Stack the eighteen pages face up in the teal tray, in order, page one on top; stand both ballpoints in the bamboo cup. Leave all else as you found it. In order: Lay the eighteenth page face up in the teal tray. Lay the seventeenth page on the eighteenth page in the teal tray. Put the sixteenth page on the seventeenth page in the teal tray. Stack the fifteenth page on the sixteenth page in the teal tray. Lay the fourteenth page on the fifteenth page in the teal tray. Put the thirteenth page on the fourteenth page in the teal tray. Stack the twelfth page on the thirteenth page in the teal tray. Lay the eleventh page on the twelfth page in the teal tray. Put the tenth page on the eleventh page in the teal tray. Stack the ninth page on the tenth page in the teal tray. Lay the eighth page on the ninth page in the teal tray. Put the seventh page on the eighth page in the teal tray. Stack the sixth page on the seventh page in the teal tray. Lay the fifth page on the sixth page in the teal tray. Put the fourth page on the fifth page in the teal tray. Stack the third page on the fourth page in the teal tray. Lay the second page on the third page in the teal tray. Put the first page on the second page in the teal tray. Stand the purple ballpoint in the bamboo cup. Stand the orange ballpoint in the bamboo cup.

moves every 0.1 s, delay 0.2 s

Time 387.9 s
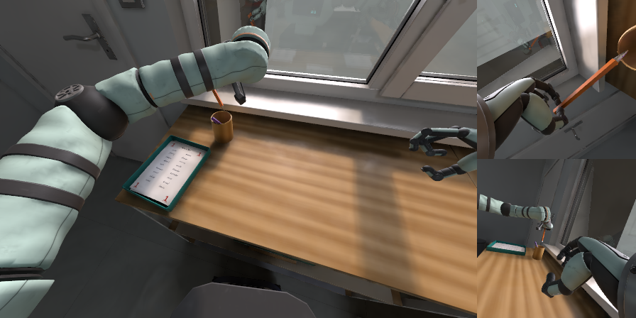C553 R582566293429570505456450575019t514517591i514561592m505537562e630574207 L473556366412539526472500404000t516472591i519455592m506463553e438543302 E506536

L503532497
L503531497
L501521498
L500512499
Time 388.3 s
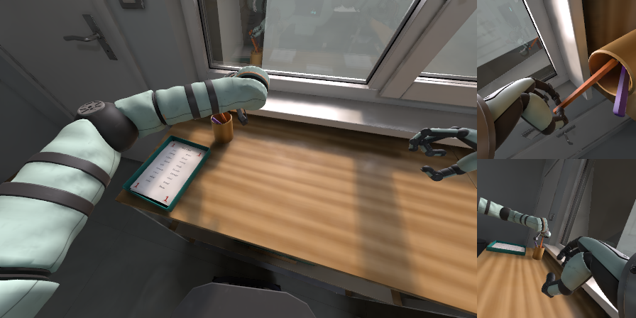C553 R582566293429570505456450575019t514517591i514561592m505537562e630574207 L475572366412539526472500404000t516472591i519455592m506463553e439551302 E506536

L499504498
hold
hold
L499498499
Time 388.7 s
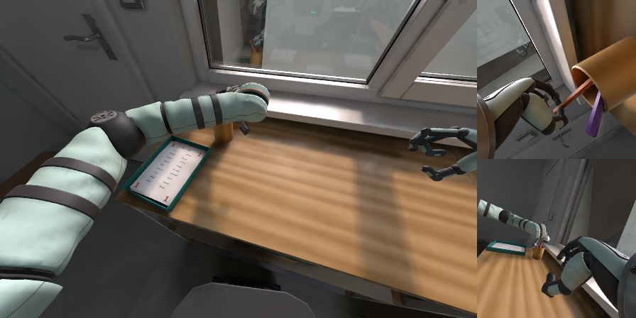C553 R582566293429570505456450575019t514517591i514561592m505537562e630574207 L475579365412539526472500404000t516472591i519455592m506463553e440554302 E506536

Lt502494497i499507495
Lt501498499i499502499
L499498499t500501500i500499500
Lt500501500i500498500
L501497499t500502500i501498500
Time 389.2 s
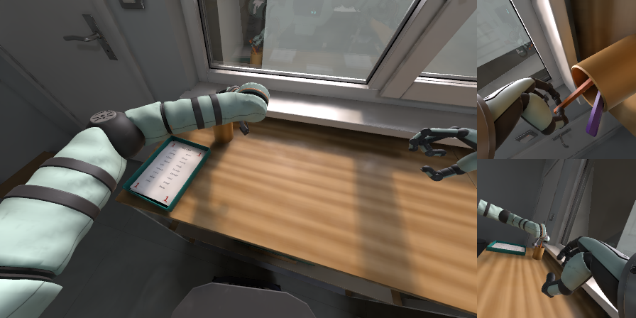C553 R582566293429570505456450575019t514517591i514561592m505537562e630574207 L475579365412539526472500404001t516472591i519455592m506463553e440554302 E506536

L511491496t500503500i501497500
L521483492t499506501i499491500m500501503
L526476490t498510500i497487499m500500505
L527471490t498508499i496488499m500500506e526486499
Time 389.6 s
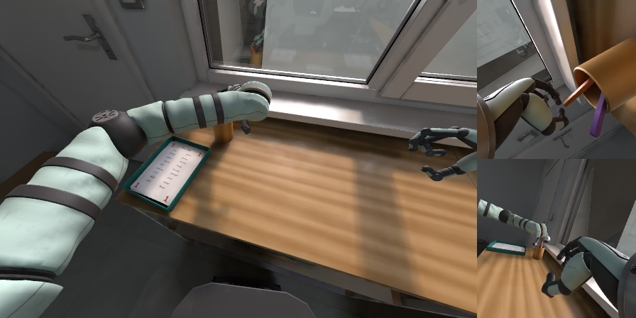C553 R582566293429570505456450575019t514517591i514561592m505537562e630574207 L478578365412539526472500404003t516474591i519453593m506463553e442554302 E506536

L525468491m500500505e526483498
L521468492t499501500i497497500m500500505e524484497
L514475493i498499500
L507486495
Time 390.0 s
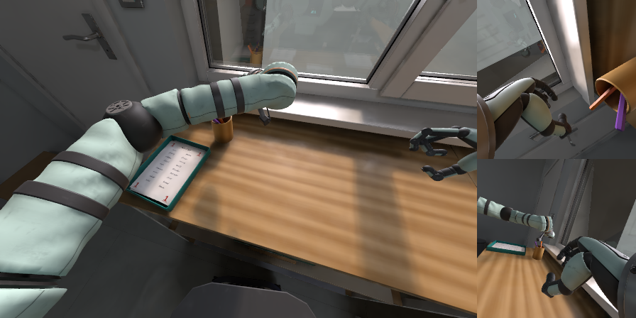C553 R582566293429570505456450575019t514517591i514561592m505537562e630573207 L489566361412539526472499404019t514483590i516440592m506463559e452548301 E506536

L502494498
hold
L498498498501500499500
hold
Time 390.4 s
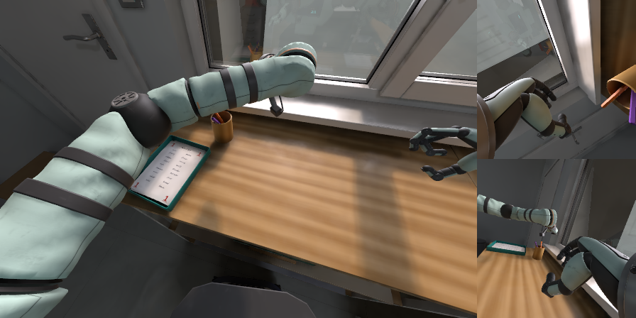C553 R582566293429570505456450575019t514517591i514561592m505537562e630574207 L494559360412539526472499404019t514483591i514439592m506463562e457545300 E506536

L499499498500500500500
L499499498
hold
hold
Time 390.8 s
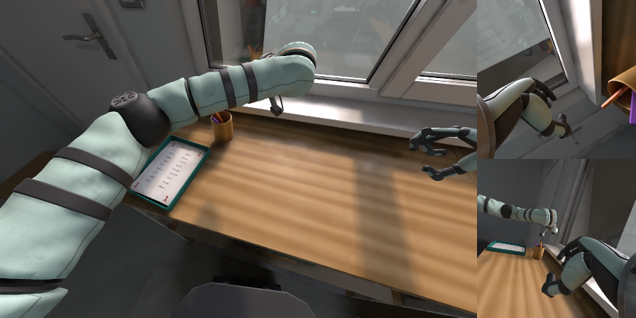C553 R582566293429570505456450575019t514517591i514561592m505537562e630573207 L494559360412540526472500404019t514483591i514439592m506463562e457545300 E506536

L498499498
L497499498
hold
hold
hold
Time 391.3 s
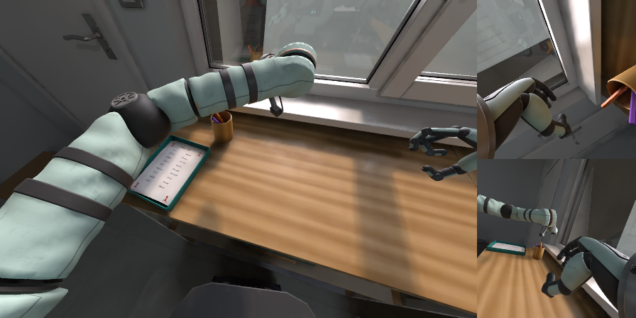C553 R582566293429570505456450575019t514517591i514561592m505537562e630574207 L494559360412539526472500404019t514483591i514439592m506463562e457545300 E506536

hold
hold
hold
hold
